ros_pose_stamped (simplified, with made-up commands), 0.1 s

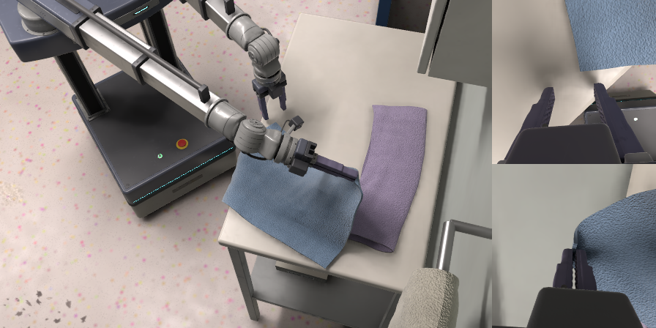R 974 231 997, 72 63 -29, -21 -19 -96, 3. L 626 240 828, 7 3 -100, -2 -100 -3, 46. Camera 1419 -190 2105, -47 19 -86, 51 86 -9
right_pose: {position: {x: 0.9738, y: 0.2312, z: 0.9969}, orientation: {x: -0.731, y: 0.329, z: -0.248, w: 0.543}}
right_gripper: {position: 0.0028}
left_pose: {position: {x: 0.6257, y: 0.2403, z: 0.8279}, orientation: {x: -0.999, y: 0.008, z: -0.035, w: 0.013}}
left_gripper: {position: 0.0458}

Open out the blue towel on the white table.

right_pose: {position: {x: 0.9740, y: 0.2312, z: 0.9968}, orientation: {x: -0.731, y: 0.329, z: -0.248, w: 0.543}}
right_gripper: {position: 0.0000}
left_pose: {position: {x: 0.6492, y: 0.2370, z: 0.8275}, orientation: {x: -1.000, y: -0.012, z: -0.010, w: -0.027}}
left_gripper: {position: 0.0455}
